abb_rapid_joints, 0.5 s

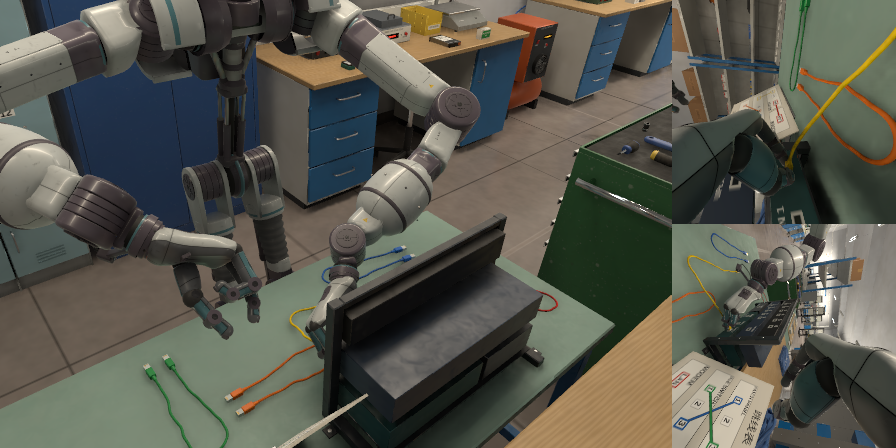R joints 57 80 -56 107 118 -31 -103, 669 -401 1127, 77 3 -64, 0 100 5, 13, tips 22 35 153, 23 81 155, 9 54 93. L joints 73 23 -108 97 -14 -34 31, 651 -154 844, 78 -5 -62, 0 100 -8, 0, tips 24 -46 153, 27 -73 155, 9 -56 79. Torso joints 564. Base. Camera 1205 -675 1710, -63 54 -57, 63 78 4
T_ROB_R: MoveAbsJ [56.6,80.4,-55.8,107.2,118.1,-31.4,-103.1], vmax, fine, tool0;
T_ROB_R: g_MoveTo 12.7;
T_ROB_R: Set_thumb [21.7,34.7,153.3];
T_ROB_R: Set_index [23.0,81.3,154.8];
T_ROB_R: Set_middle [8.7,54.4,92.8];
T_ROB_L: MoveAbsJ [72.9,23.1,-107.9,96.8,-14.1,-34.2,31.3], vmax, fine, tool0;
T_ROB_L: g_MoveTo 0.0;
T_ROB_L: Set_thumb [24.0,-45.6,153.1];
T_ROB_L: Set_index [26.8,-72.8,155.4];
T_ROB_L: Set_middle [9.0,-55.7,78.5];
Set_torso [563.9];
Set_base [0.0,0.0,0.0];

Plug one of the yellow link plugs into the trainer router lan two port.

T_ROB_R: MoveAbsJ [56.6,80.0,-55.9,106.7,118.1,-31.7,-103.3], vmax, fine, tool0;
T_ROB_R: g_MoveTo 12.4;
T_ROB_R: Set_thumb [21.7,34.0,153.4];
T_ROB_R: Set_index [23.5,81.1,154.9];
T_ROB_R: Set_middle [8.7,54.3,92.6];
T_ROB_L: MoveAbsJ [72.9,22.5,-107.5,94.6,-14.1,-32.9,31.5], vmax, fine, tool0;
T_ROB_L: g_MoveTo 0.3;
T_ROB_L: Set_thumb [25.3,-75.3,140.6];
T_ROB_L: Set_index [29.2,-43.5,142.6];
T_ROB_L: Set_middle [8.9,-55.7,78.4];
Set_base [0.2,-0.2,0.0];
